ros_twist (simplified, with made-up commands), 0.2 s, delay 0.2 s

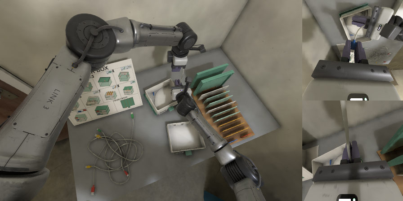R 644 -4 136, 87 39 -32, 41 -91 -1, 3. L 644 26 268, -1 0 -100, -94 -33 1, 14. Base. Head 17 66. Camera 217 17 802, 39 12 -91, 29 -96 0

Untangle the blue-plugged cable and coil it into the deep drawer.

right_twist: {linear: {x: 0.055, y: 0.076, z: -0.074}, angular: {x: 0.00, y: 0.00, z: 0.00}}
right_gripper: {position: 0.001}
left_twist: {linear: {x: 0.040, y: 0.068, z: -0.070}, angular: {x: 0.01, y: -0.04, z: 0.31}}
left_gripper: {position: 0.000}
cmd_vel: {linear: {x: 0.000, y: 0.000}, angular: {z: 0.00}}
head: {pan: 0.00, tilt: 0.00}
